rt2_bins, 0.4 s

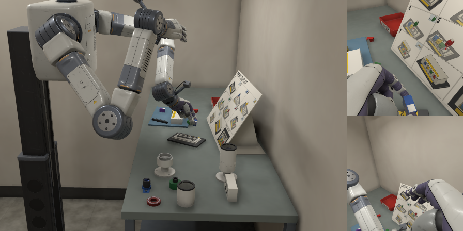R 405 -67 493, -20 75 -63, 84 46 28, 96, tips 15 -12 123, 21 106 124, 4 106 125, -13 107 122, -28 104 102. L 536 162 95, 54 -13 -83, -21 -98 2, 14, tips 15 -27 124, 16 -66 125, 6 -45 62, -10 -42 56, -22 -42 51. Base. Camera 447 -1429 700, 0 94 -34, 100 1 2

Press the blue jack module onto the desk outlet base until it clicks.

0 128 128 128 128 128 128 0 128 128 128 128 128 128 128 128 128 128 128 128 128 128 128 126 117 109 124 106 74 254 128 128 128 128 128 128 128 128 128 128 128 128 128 128 128 128 128 128
